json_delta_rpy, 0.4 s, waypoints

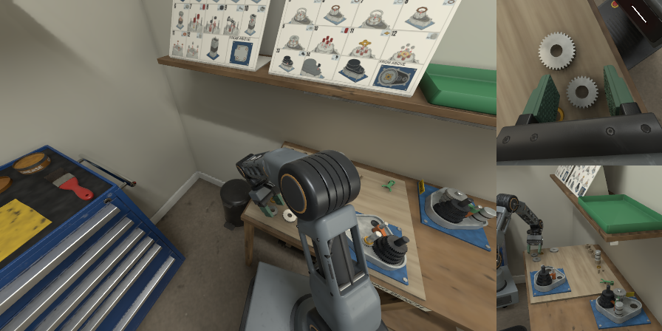R 352 183 845, -32 -63 -71, -89 46 0, 57. Base. Camera 18 189 1408, 67 19 -72, 28 -96 0

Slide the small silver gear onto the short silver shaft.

{"arm": {"position": {"x": 0.0, "y": 0.1, "z": -9.1}, "rotation": {"roll": 0.1, "pitch": -0.1, "yaw": 0.0}}}
